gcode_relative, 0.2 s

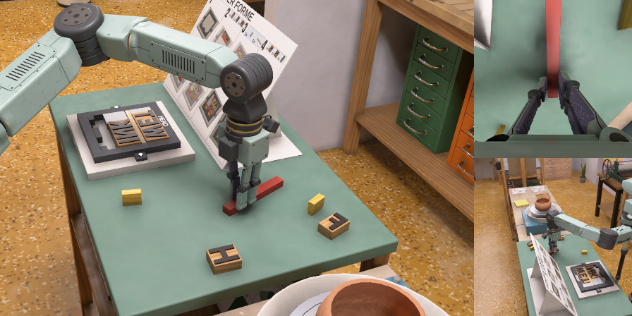R 710 -132 31, 0 0 -100, 27 -96 0, 19. Base. Camera 253 -916 713, 41 73 -55, 88 -47 4

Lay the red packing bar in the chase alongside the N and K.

G91 G1 X0.0 Y0.1 Z13.3 A0.0 B0.0 C0.0 S9.3
